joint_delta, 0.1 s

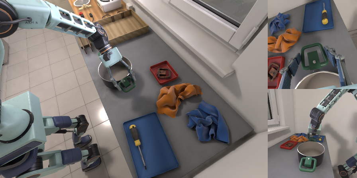R joints 1 41 23 99 -62 69 -33, 555 -34 118, 12 -64 -76, -99 -4 -13, 79. Torso joints 330. Base. Camera 436 -413 680, 20 49 -85, 87 -49 -7

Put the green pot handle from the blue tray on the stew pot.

R498501499504497495510491
